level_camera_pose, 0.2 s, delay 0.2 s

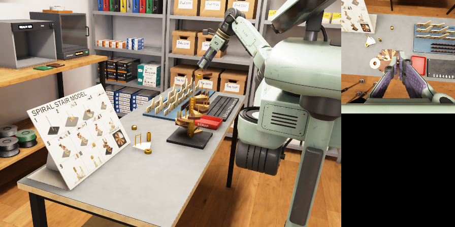R 159 246 1370, -48 87 15, 30 0 95, 3. Base. Camera 604, 1 34 94, 100 -4 0
R540562593452587515530500595003 B500500500

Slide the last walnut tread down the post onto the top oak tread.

R536566597452586516532500595000
